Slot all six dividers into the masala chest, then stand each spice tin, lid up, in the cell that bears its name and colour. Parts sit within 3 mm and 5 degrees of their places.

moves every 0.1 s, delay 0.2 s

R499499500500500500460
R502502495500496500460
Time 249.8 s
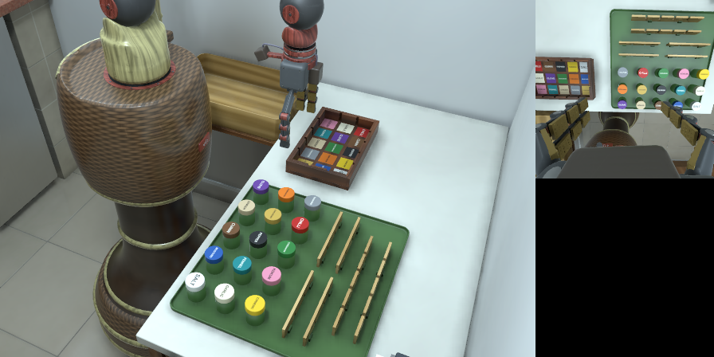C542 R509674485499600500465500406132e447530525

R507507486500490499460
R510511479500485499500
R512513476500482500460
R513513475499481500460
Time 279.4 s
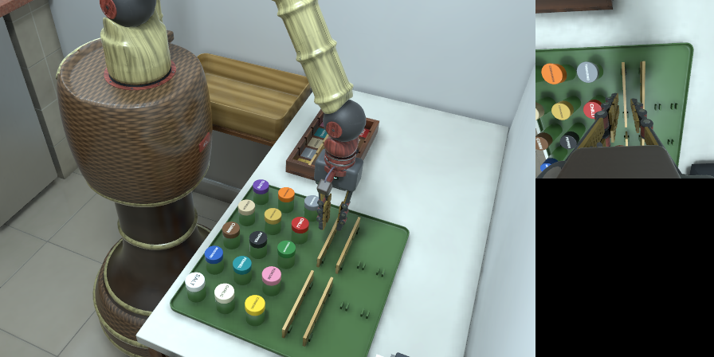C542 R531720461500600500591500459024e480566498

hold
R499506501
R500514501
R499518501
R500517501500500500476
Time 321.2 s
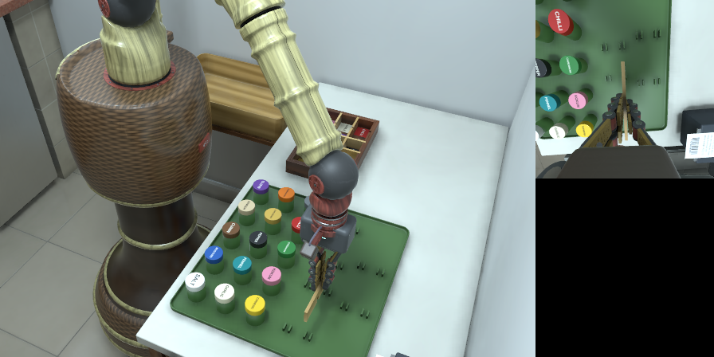C542 R523714417500600500588500453005e471576476

R510499553501515500500
R510499553501516500500
R509498554501516500500
R509499554501515500500
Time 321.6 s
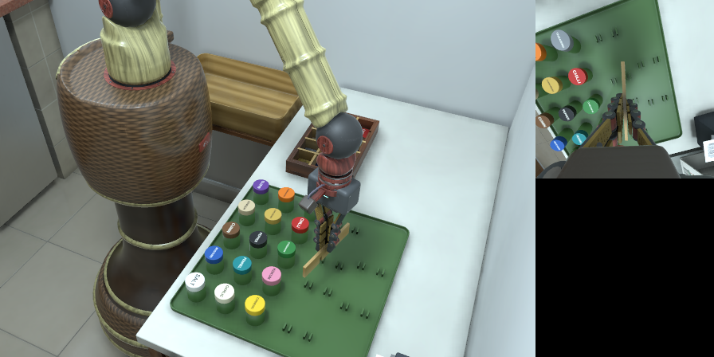C542 R527711439500600499575499434005e473566488

R509498554501515500500
R510498554501516500500
R510498553501516500500
R510499553501515500500
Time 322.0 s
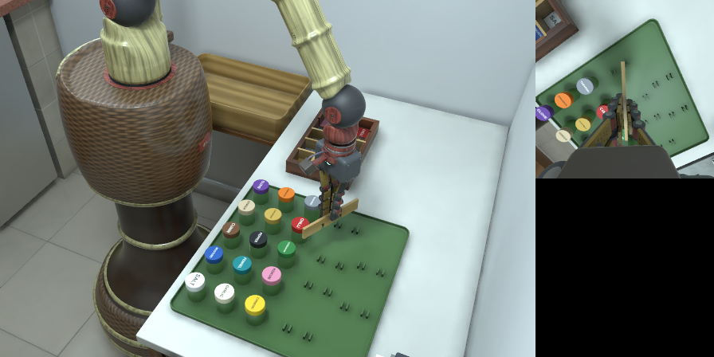C542 R531711462500600499558500418005e476561500

R509499553501515500500
R509499553501515499500
R510498553501515499500
R510498553501515500500
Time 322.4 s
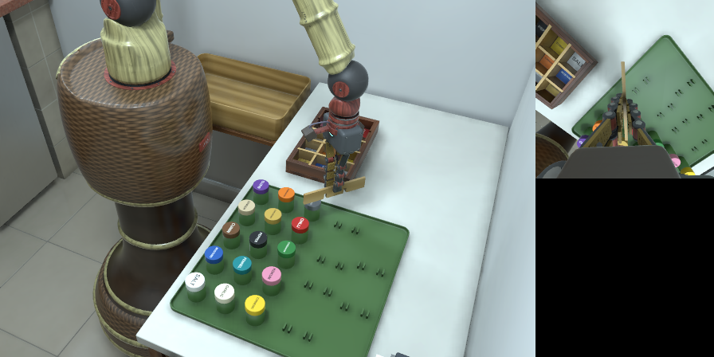C542 R535711485500600499537499407005e479558512

R510498553501516500500
R510499553501516500500
R509499553502515499500
R509498552502515499500
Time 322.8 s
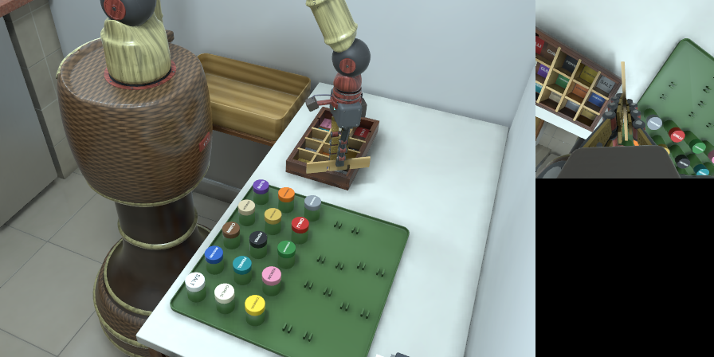C542 R539711508500600499514499401005e481555525

R509498552501515500500
R510498552501515500500
R510498552501516499500
R510498552501516499500
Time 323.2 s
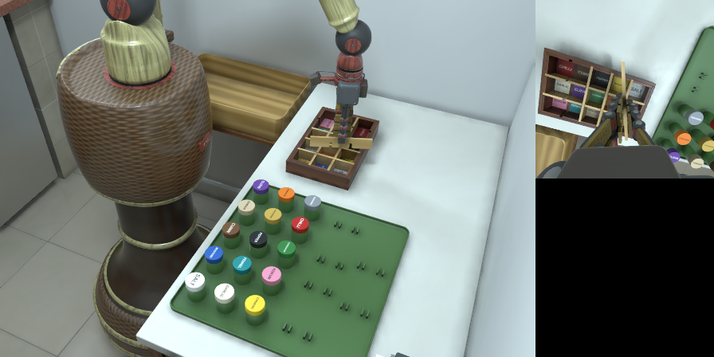C542 R543711532500600499491499400005e484555538

R510499552501515500500
R510500551502514500500
R509506545502511499500
R506513535501507499500
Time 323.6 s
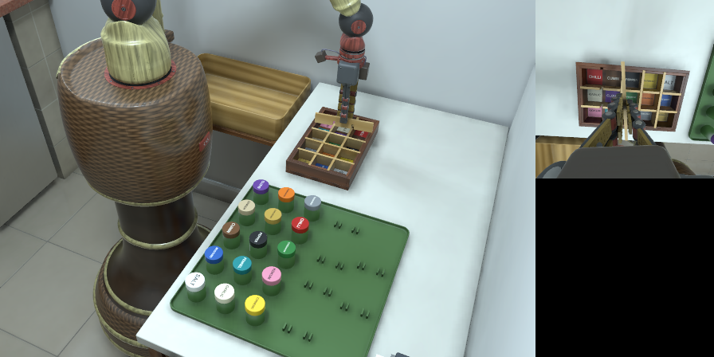C542 R547712554500600499468499405005e486556550

R503514520501503500500
R501511507501501500500
R500505500
hold
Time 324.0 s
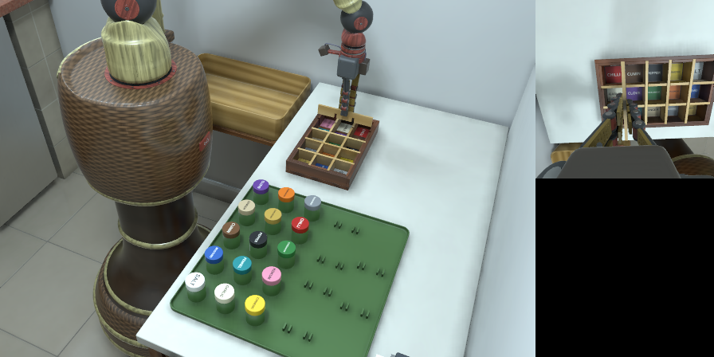C542 R549717567499600499459499409005e489561559

hold
hold
hold
hold
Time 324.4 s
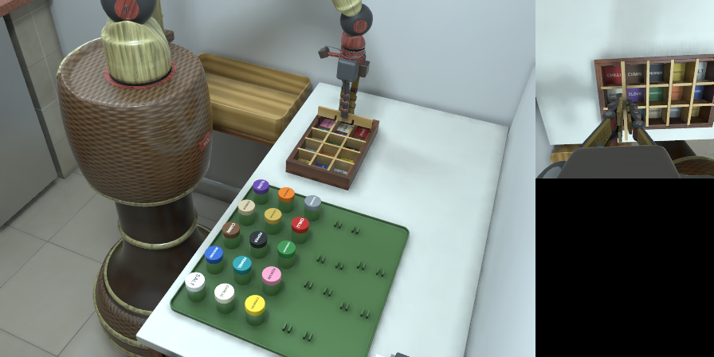C542 R549718567500600500459500409005e490562559

R499499498
hold
R499498498
hold
hold
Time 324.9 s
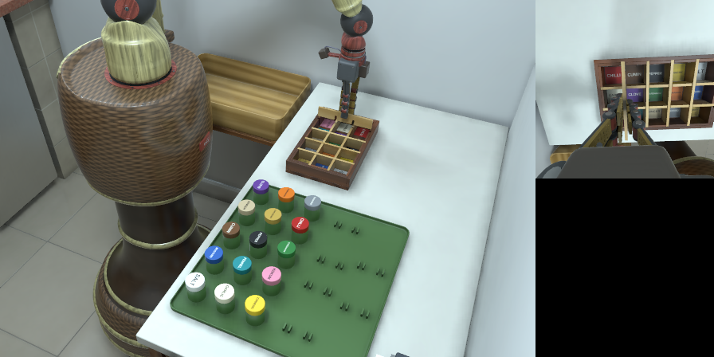C542 R549719567500600500459500409005e490562559

hold
R498501499
R498505499
R499505499
R499503499
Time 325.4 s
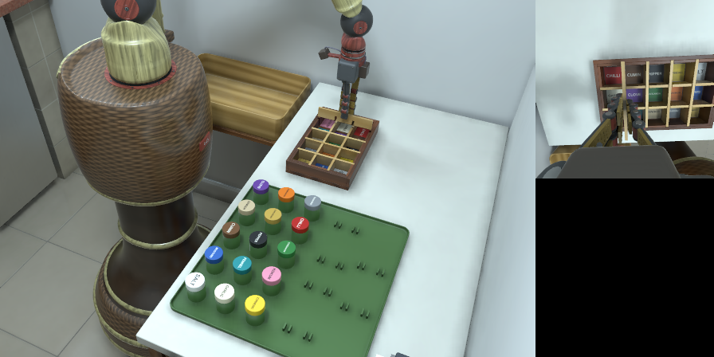C542 R549719567500600500459500409005e490562559

R499501500
R499500501
R500499502
R500499502
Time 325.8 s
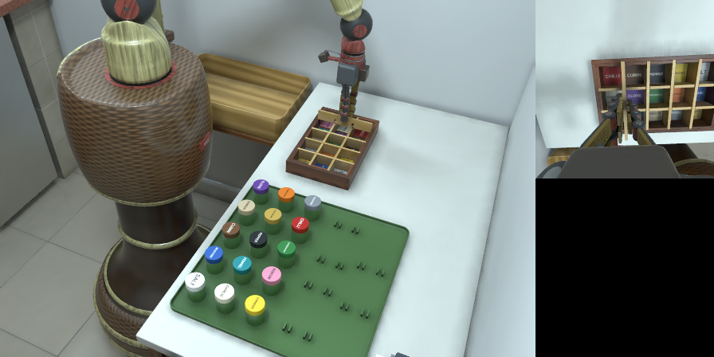C542 R549721567500600500459500409005e491564559

R499500500
R498501499
hold
hold
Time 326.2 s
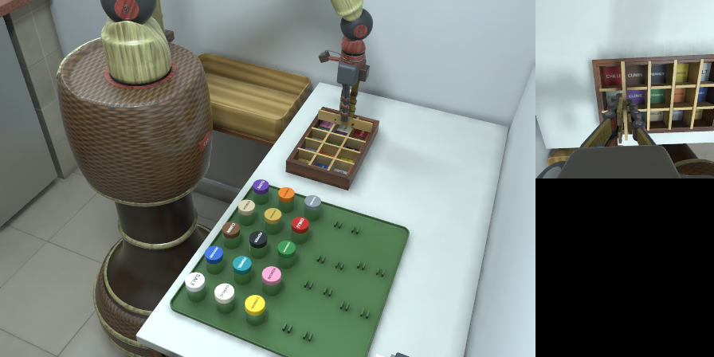C542 R550722567500600500459500409005e492564559

R499498499
hold
R499499499
R499503499
R499508499
R499510499
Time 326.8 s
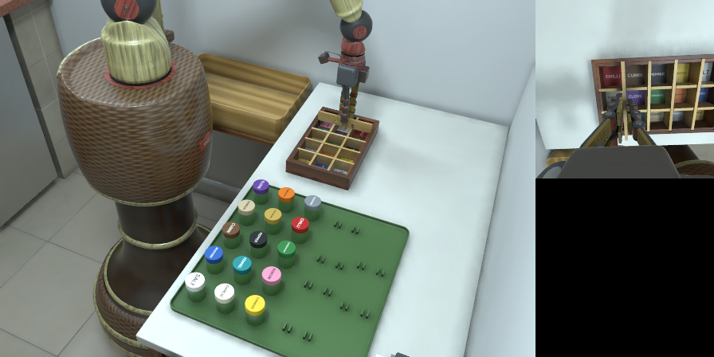C542 R549722567500600500459500409005e492565559

R499510500
R499508500
R499505500
hold
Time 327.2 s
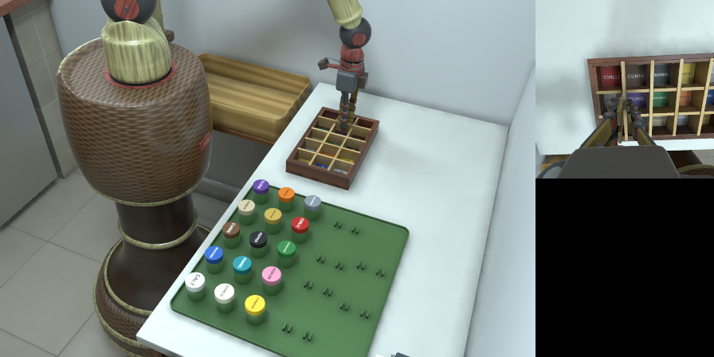C542 R549727567500600500459500409005e494568559

R499499499
hold
hold
R498499499500500500518
